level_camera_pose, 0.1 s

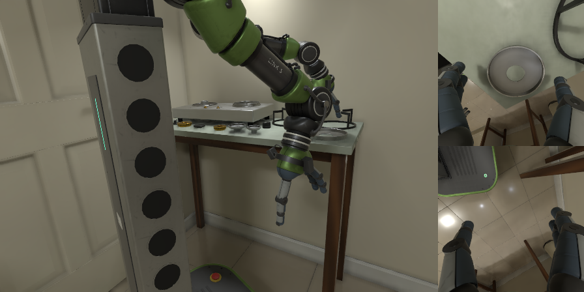R 180 305 529, 20 97 14, 80 -25 54, 126, tips 0 -75 146, 12 74 147, -12 74 147. L 360 169 889, -2 100 0, 97 2 23, 126, tips 0 83 141, 12 -81 142, -12 -81 142. Base. Camera 1056, -2 28 96, 100 6 0
R545576382520597514580475554126t500500500i500500500m500500500 L590542472498600500597502523126t500500500i500500500m500500500 B500500500

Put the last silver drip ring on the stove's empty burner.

L595543467499600500598501519126t500502499i500497498m500497498
